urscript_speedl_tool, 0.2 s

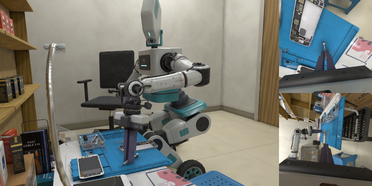R -81 265 1137, 14 35 -93, -5 94 35, 0. L -51 356 719, -10 99 -13, 80 0 -60, 9. Camera 373, -1 16 99, 100 3 0

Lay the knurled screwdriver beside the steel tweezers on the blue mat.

speedl(in_tool([0.000, 0.000, 0.000, 0.00, 0.00, 0.00]), a=5) # right
rq_move(255) # right
speedl(in_tool([-0.010, 0.000, -0.059, 0.00, 0.00, 0.00]), a=5) # left
rq_move(255) # left
